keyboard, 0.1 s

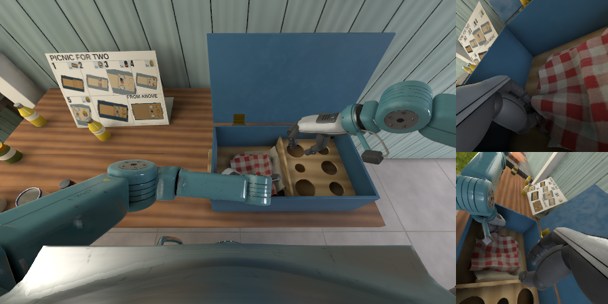R 204 406 273, 0 100 0, -82 0 57, 24, tips 15 27 124, 21 67 126, 4 66 125. L 18 606 235, 2 100 -3, 66 -4 -75, 0, tips 16 -41 121, 20 -56 123, 4 -58 123. Base. Head 0 57. Camera 628, 0 84 54, 100 0 0

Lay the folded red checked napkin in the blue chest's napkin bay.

L> s1 q2 z5 thumb 0 2 1 index 0 -1 1
